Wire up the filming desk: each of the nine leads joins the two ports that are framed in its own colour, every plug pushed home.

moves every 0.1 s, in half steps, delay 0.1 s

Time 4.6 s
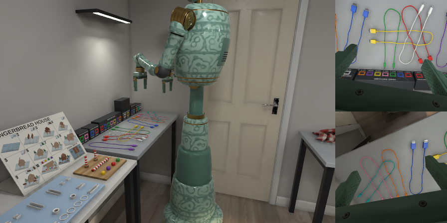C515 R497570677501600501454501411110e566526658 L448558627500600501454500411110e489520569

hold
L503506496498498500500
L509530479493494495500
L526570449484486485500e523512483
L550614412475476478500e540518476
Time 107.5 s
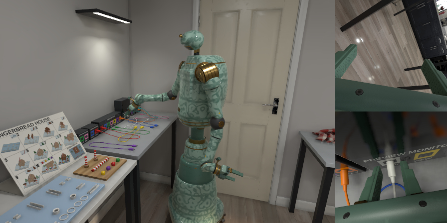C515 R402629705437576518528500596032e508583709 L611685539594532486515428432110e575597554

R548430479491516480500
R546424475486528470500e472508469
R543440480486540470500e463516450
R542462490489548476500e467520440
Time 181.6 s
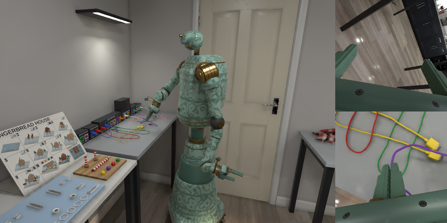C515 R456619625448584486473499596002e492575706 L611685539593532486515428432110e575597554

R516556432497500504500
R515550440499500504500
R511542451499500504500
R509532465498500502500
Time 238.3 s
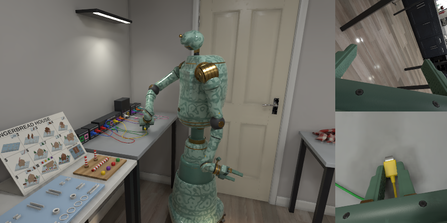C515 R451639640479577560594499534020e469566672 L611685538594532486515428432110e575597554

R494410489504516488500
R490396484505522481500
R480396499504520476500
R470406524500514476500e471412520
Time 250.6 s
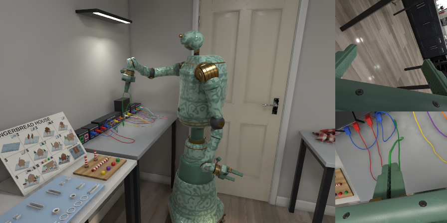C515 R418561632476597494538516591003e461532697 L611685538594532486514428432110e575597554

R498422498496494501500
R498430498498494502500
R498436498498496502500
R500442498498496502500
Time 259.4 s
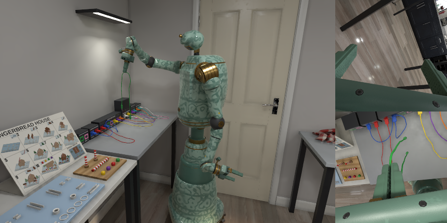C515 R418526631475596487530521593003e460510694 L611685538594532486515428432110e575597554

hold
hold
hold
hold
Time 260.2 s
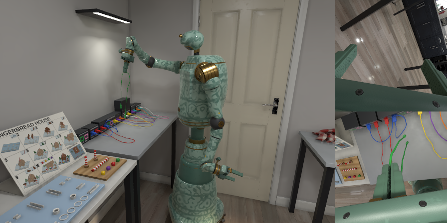C515 R418526631475596487530521593003e460510694 L611685538594532486515428432110e575597554

hold
hold
hold
B502502506
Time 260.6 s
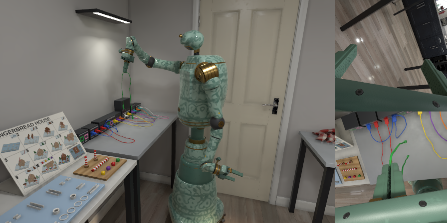C515 R418526631475596487530521593003e460510694 L611685538594532486515428432110e575597554

B506509521
B510516538
B512522550
R499500492 B513524555
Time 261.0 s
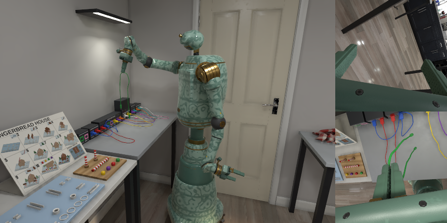C515 R415526620476596485524521595003e454510684 L613685539594532491519428433110e577597551

B512522549
B509515536
B505507518
hold
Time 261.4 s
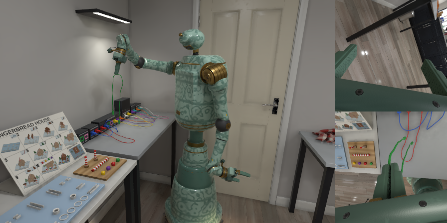C515 R412527588478596482510520597003e441510659 L620685537594532505528428436110e582597545

hold
hold
hold
hold
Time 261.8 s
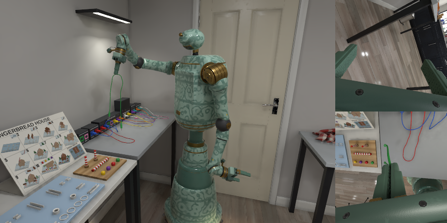C515 R412526588478596481509521597003e440510658 L620685538594532506529428437110e582597545

hold
hold
hold
hold
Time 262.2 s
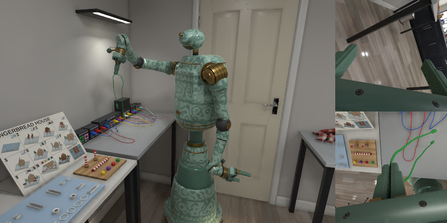C515 R412526588478596482509521597003e440510658 L620685538594532506529428437110e582597545

hold
hold
hold
R500500526498496500500
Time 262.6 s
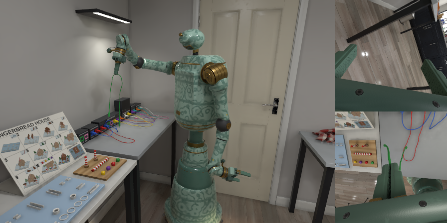C515 R412526588478596482509521597003e440510658 L620685538594532506529428437110e582597545

R498500556496490497500
R497502587495486495500
R499504603497484495500
R502508608500484498500
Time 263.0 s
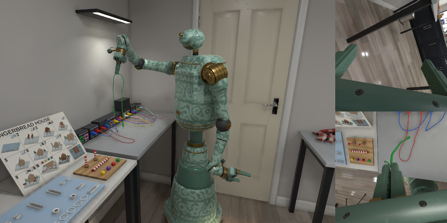C515 R412527599481596478503523597003e442513668 L620685538594532506529428437110e582597545

R504510608506484499500
R506512608510484500500
R508516608512484502500
R510520611516484504500
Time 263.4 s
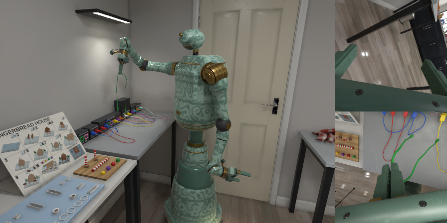C515 R412529623484596478491520598003e449517687 L620685538594532506529428437110e582597545

R512522611517486507500
R513522599519488509500
R515522589521488509500
R513520575519490509500
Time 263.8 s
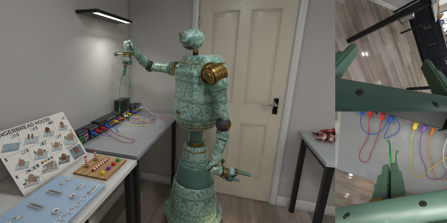C515 R415534646480597488480508598003e461519702 L620685538594532506529428437110e582597545

R511516562515492508500
R509514548513494506500
R507510533509496505500
R504504517506496503500
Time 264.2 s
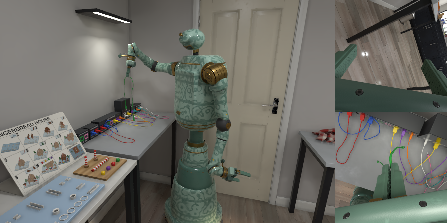C515 R417538660475597499474494596003e470520710 L620685538594532506529428437110e582597545

R501500504
hold
hold
hold
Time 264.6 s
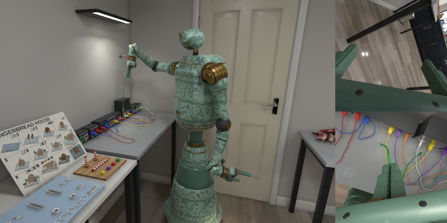C515 R417539662474596501472492596003e472520712 L620685538594532506529428437110e582597545

R500518498
R501542494
R501564482498500500500
R501576468
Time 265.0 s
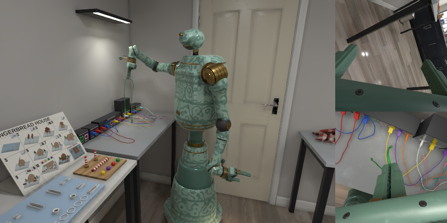C515 R417543662474596501472492596003e473521712 L620685538594532506529428437110e582597545

R501574452498500500500
R500566435
R501558425498502498500e457524465
R502552419
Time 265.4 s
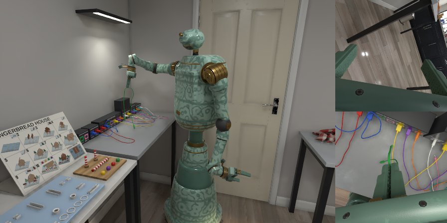C515 R417559652474597500472493596003e470525710 L620685538594532506529428437110e582597545

R506548420498500500500
R510550423
R512552423498500500500
R512554423
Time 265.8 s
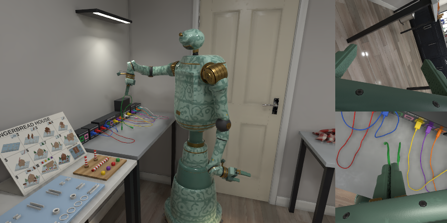C515 R418571634475597499473494596003e460532700 L620685538594532506529428437110e582597545

R511554425498500500500
R513554425498500498500
R515556425498500498500
R515556425498500500500
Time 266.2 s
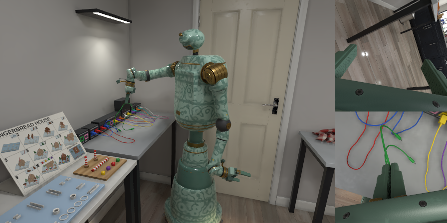C515 R421583618477597499473495596003e452540687 L620685538594532506529428437110e582597545

R515556427
R517556428498502500500
R517556428496500499500
R517556428496500499500
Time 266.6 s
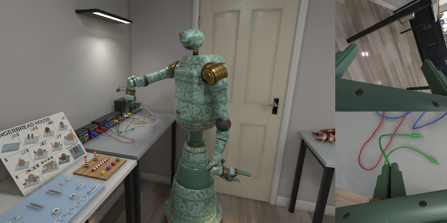C515 R424596601477597498474496597003e449549673 L620685538594532506529428437110e582597545

R517556428
R515558427498500500500
R515558427
R517558428498500500500
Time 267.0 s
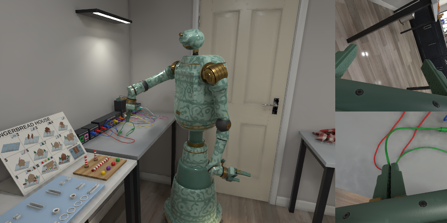C515 R428609585478598497474498597003e449558658 L620685538594532506529428437110e582597545

R515556427
R515558429498500500500
R515558429
R515558429496500499500
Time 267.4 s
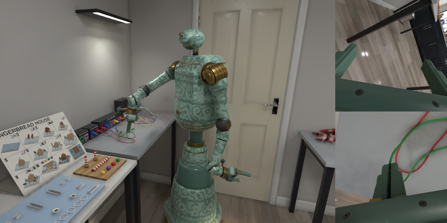C515 R431622569479598496475498597003e452565643 L620685538594532506529428437110e582597545

R513550439
R512542449498500500500
R508534463
R504524474
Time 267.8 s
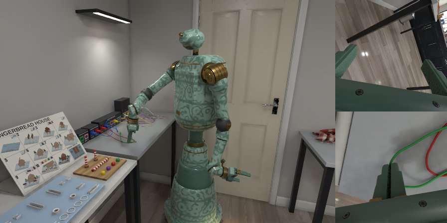C515 R434633556480598495475499597003e458569628 L620685538594532506529428437110e582597545

R502512488
hold
hold
hold
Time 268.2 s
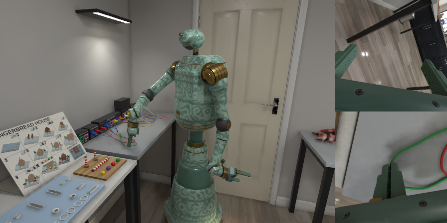C515 R435637552480598495475500597003e460569624 L620685538594532506529428437110e582597545

R500498500500500500519
hold
hold
R500500500
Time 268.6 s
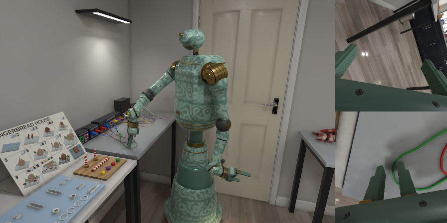C515 R435637552480598495475500597022e460569624 L620685538594532506529428437110e582597545

hold
hold
R504466499500504502510
R506434501499512504500
R502418514499528508500
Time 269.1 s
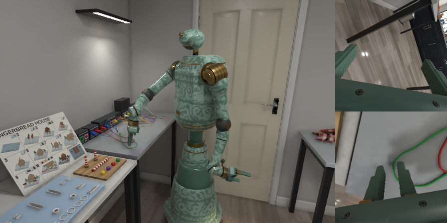C515 R436632552479598495477500597022e460569625 L620685538594532506529428437110e582597545

R495420536500544514500
R485444571502552516500
R478474604502556516500
R475492622504554515500
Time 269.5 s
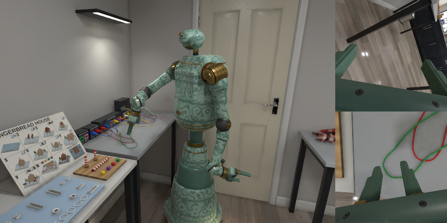C515 R434618563468595503510500600032e455566631 L620685538594532506529428437110e582597545

R475500628506552515500
R474502630508552515500
R476504630508554513500
R474504630510554512500e503496571
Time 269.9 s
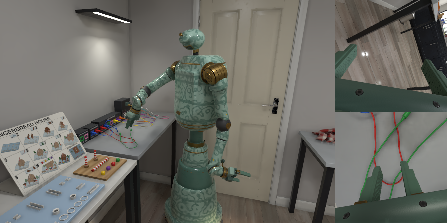C515 R428618590462590520547501588032e453566649 L620685538594532506529428437110e582597545

R474502632512554512500
R476504630514554512500
R477506626515554510500
R480512608515556508500
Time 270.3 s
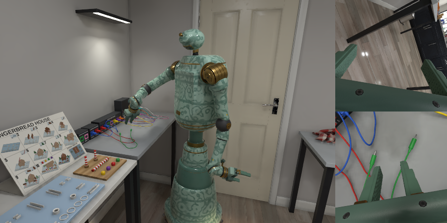C515 R423619618466584542578500563032e454564664 L620685538594532506529428437110e582597545

R485520585517556509500
R493530547515546506500
R500534514512534504500
R504522501506518503500
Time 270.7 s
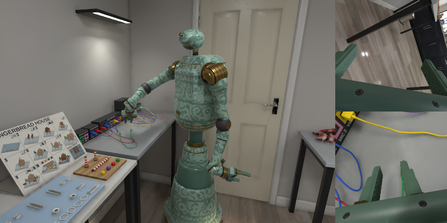C515 R420624633481578560595500530032e453562666 L620685538594532506529428437110e582597545

R502506500
R500500502500500500500
hold
hold
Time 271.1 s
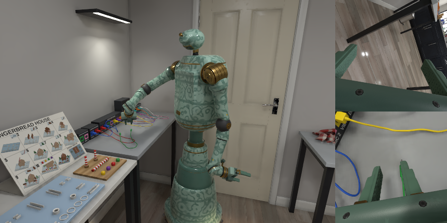C515 R420626633484576562597500525032e453563663 L620685538594532506529428437110e582597545

hold
B504505500
B511512500
B519520499
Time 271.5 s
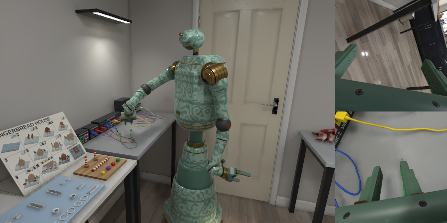C515 R420626632483577562597500525032e453563662 L620685536594533506529428437110e582597544

B525526499
B528529499
B528530499
B526528499
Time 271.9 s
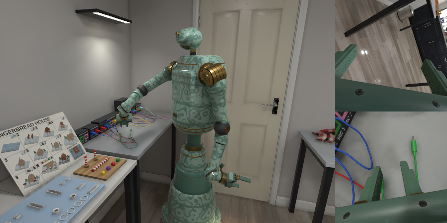C515 R414626616484576562597500525032e448563649 L614685521594532506528428437110e576597531

B522523499
B516516499
R501500504 B508508500
hold
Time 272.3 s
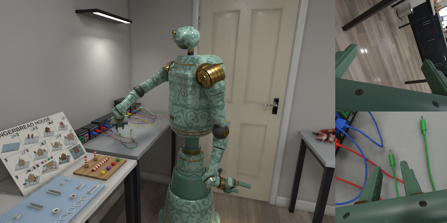C515 R410626605484576563597500525032e443563636 L609685509594532505528428436110e571597517

hold
hold
hold
hold
